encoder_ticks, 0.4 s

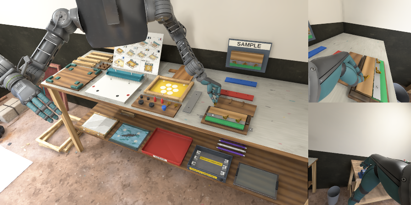R joints 44 36 -16 94 76 -70 1, 630 -201 429, 9 51 -86, 84 43 34, 96, tips 15 -12 123, 21 106 124, 4 106 125, -13 107 122. L joints -51 19 18 128 -18 -51 121, 295 483 86, 61 -5 -79, -2 -100 5, 0, tips 16 -39 124, 17 -51 125, 6 -45 63, -10 -43 56. Torso joints 515. Base. Camera 1230 104 869, -79 3 -62, 11 99 -9
2545,2457,1865,3118,2910,1246,2054,96,15,-12,123,21,106,124,4,106,125,-13,107,122,1463,2264,2254,3499,1843,1470,3423,0,16,-39,124,17,-51,125,6,-45,63,-10,-43,56,515,0,0,2048

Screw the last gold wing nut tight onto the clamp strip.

2548,2457,1865,3115,2911,1244,2053,96,15,-12,123,21,106,124,4,106,125,-13,107,122,1543,2197,2223,3528,1783,1324,3440,0,20,-60,115,21,-29,115,6,-45,63,-10,-43,56,514,0,0,2048
